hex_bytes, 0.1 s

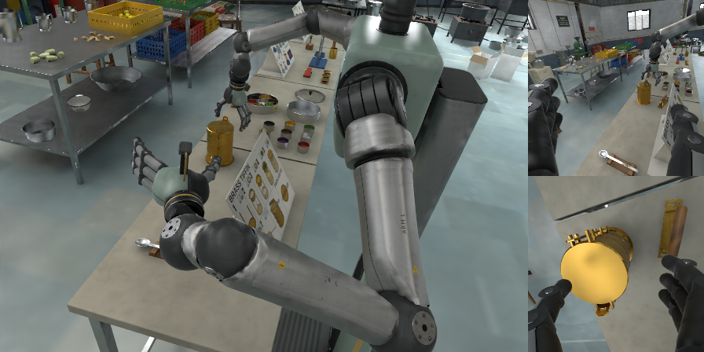R -72 684 1307, -12 99 9, 89 14 -42, 106, tips 0 -63 146, 23 60 147, 0 60 147, -23 60 147. L -130 389 568, -25 7 97, 95 19 24, 126, tips 0 76 145, 23 -74 147, 0 -74 147, -23 -74 147. Base. Camera 888, 5 59 81, 100 -9 0

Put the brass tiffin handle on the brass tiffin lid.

84D9137E28C882A81C4888008117FA8007D28008007D28008007D1800800800800800800800000800800800800800800800800800800800800800800800
